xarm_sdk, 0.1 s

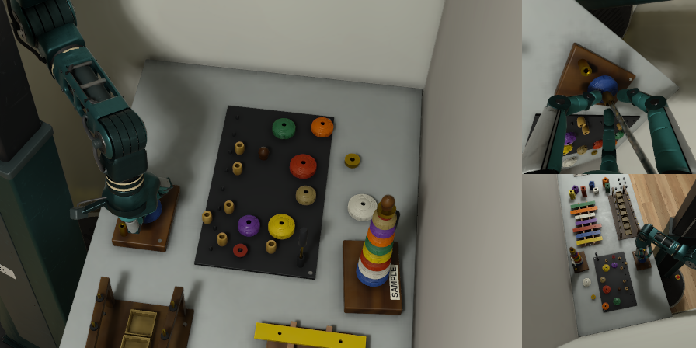R -4 -220 67, 43 18 -88, 82 33 47, 27, tips 0 -21 151, 20 11 153, -19 11 152. Base. Camera -667 -820 1332, 52 28 -81, 49 -87 1
arm.set_servo_cartesian([-3.9, -220.4, 67.4, 152.1, 0.1, 112.2])
arm.set_gripper_position(157)
arm.move_thumb(0.0, -21.1, 151.1)
arm.move_index(19.8, 11.5, 152.8)
arm.move_middle(-18.8, 10.9, 152.4)
base.move(0.0, 0.0, 0.0)

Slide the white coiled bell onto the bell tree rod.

arm.set_servo_cartesian([-3.8, -220.5, 67.5, 152.1, 0.0, 112.2])
arm.set_gripper_position(201)
arm.move_thumb(0.0, -24.9, 151.9)
arm.move_index(23.2, 13.4, 153.2)
arm.move_middle(-22.2, 13.3, 152.5)
